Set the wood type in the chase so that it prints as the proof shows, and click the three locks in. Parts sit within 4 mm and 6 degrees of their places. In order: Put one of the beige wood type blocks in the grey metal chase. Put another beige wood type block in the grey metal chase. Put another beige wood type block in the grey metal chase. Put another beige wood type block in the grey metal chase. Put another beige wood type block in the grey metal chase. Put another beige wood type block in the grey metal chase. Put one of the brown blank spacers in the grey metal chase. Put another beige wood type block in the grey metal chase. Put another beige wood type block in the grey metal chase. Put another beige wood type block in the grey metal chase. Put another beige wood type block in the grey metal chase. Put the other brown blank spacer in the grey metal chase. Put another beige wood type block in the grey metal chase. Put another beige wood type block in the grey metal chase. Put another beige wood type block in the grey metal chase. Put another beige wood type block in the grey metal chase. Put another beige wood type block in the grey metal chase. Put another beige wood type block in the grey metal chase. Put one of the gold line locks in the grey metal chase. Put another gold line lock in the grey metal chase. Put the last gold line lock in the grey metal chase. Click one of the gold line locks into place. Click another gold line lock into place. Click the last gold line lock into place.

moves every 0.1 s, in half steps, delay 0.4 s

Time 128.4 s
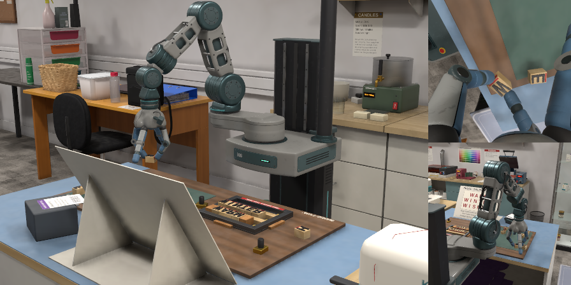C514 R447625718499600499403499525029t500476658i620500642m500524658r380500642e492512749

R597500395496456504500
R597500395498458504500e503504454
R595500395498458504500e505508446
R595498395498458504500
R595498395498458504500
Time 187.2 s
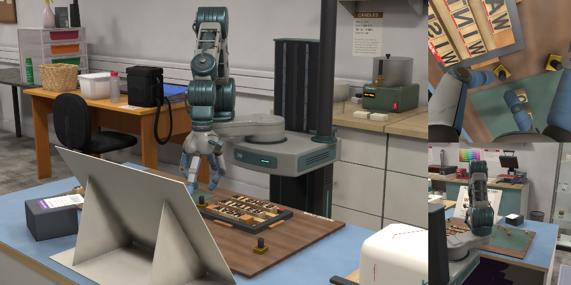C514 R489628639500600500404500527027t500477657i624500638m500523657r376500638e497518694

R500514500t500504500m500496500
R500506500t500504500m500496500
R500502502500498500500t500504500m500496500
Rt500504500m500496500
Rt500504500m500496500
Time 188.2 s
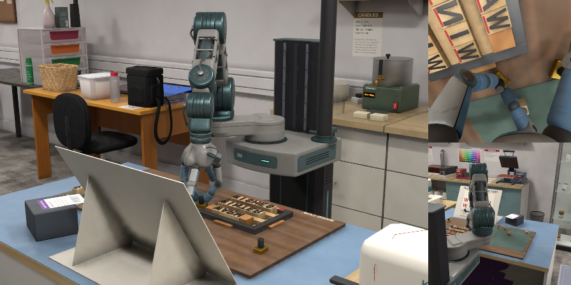C514 R488635638500600500403500526012t500484658i624500638m500516658r376500638e495520690

R500470500m500497499r503500502
R502460496i499500501m500496498r505500504
R512458484500490498500
R525460471502478496500
R543470447504460496500
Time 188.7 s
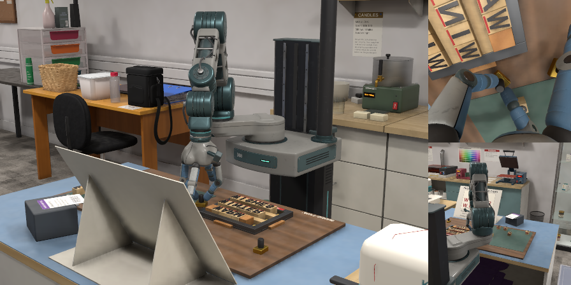C514 R488633638500600500403500526012t500485657i619500642m500516658r379500641e496519692

R562480428504446494500
R572492416504438494500
R572498414504436492500
R574500414502434492500
R574502414500434490500
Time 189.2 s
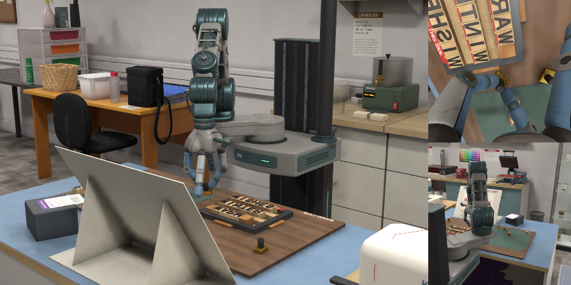C514 R495623630502600501400502505012t500485658i619500643m500516658r384500645e499519688

R572506418500438490500
R564512424500444490500e526550427
R548518443500458492500
R527520467498474494500
R512514484
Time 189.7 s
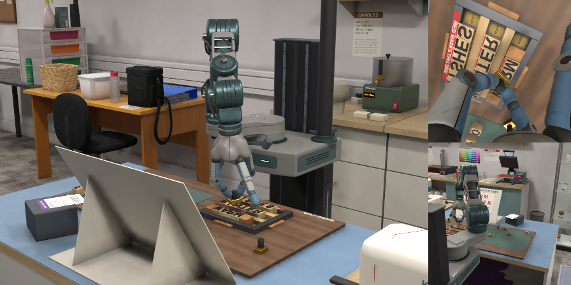C514 R515622608507599507415510448012t500485658i619500643m500516658r384500645e507528666

R504504496498498500500
hold
hold
R498500500
hold
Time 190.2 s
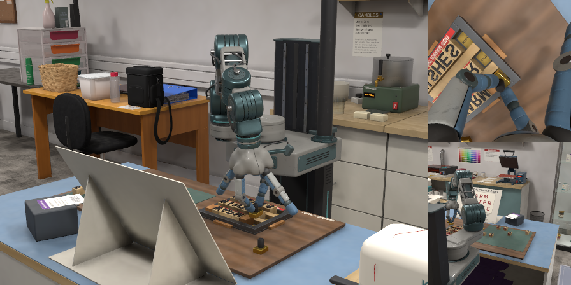C514 R524626597510599510433514427012t500485658i619500643m500516658r384500645e510535657

R498500500
R498500500
hold
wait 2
R502508502494500500500
R502516504490502502500
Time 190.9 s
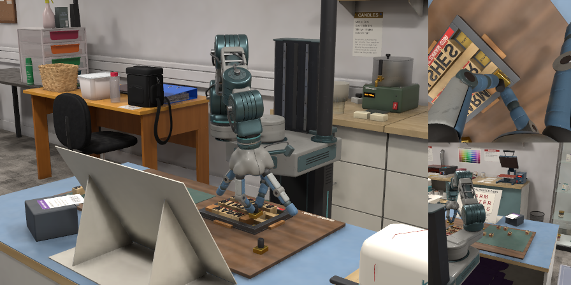C514 R524626597509599509433513427012t500485658i619500643m500516658r384500645e510535657

R498514508
R494510508498500502500
R492510506
R498508502
R500508500
R500506498
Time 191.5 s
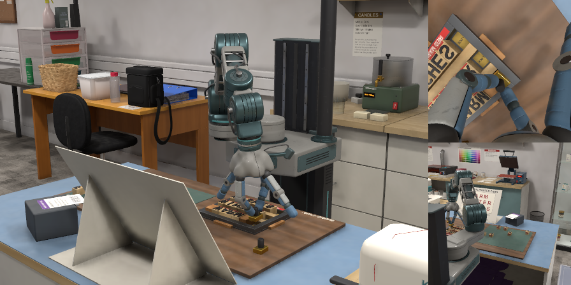C514 R524629598509600505433509427012t500485658i619500643m500516658r384500645e510534660

R498504498
R500502498498500502500
R502502502492500506500
R504504504488500510500
R504506506488500512500
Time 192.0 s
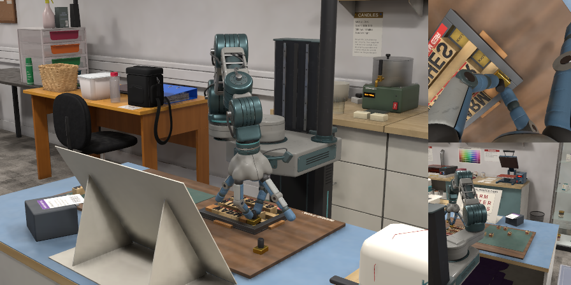C514 R523631598508600505433509427012t500485658i619500643m500516658r384500645e510535659

R504508506488500512500
R502508504492500508500
R500504502
R500502500
hold
